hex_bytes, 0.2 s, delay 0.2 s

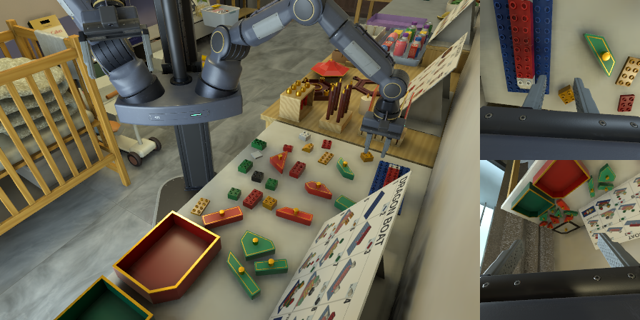R -263 255 641, 17 77 -61, 96 0 27, 110. L 404 605 777, 0 100 -1, -87 1 50, 39. Base. Camera 692, -2 63 78, 100 3 0

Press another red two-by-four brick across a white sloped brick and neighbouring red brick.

800800800800800800000951A457FC7FE802831A5B800800800
